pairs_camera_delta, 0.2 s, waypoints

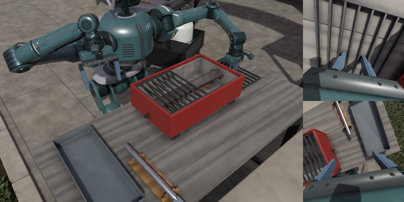R -175 -71 956, 17 91 38, -88 31 -35, 110. L 435 -151 1435, 1 78 63, -79 39 -47, 46. Base. Camera 799, -2 -78 -62

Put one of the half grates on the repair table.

R: position x=+0 y=+0 z=+0 | L: position x=-1 y=-2 z=-1 rotation rx=+0.1 ry=+0.0 rz=+0.0 grip=+2 | base forward=+0 left=+0 turn_left=+0.0
